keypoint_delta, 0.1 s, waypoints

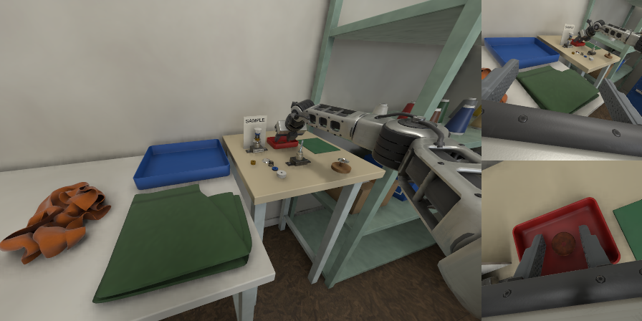R 190 272 686, -8 74 67, 99 0 12, 46. L -330 117 50, 48 7 88, 88 -2 -48, 110. Base. Camera 299, 0 49 87, 100 0 0

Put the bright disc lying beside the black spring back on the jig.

R500419500500501500500501500 L499500499 B500500500
